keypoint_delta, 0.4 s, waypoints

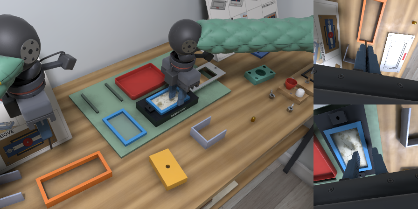R 95 596 636, -1 100 0, 63 0 -77, 27. L -200 468 384, 4 100 2, 53 -1 -85, 4. Base. Camera 667, 4 70 71, 100 -6 0

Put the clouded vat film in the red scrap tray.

R500521501503501496497501503 L500500501498500503503500495 B500500500
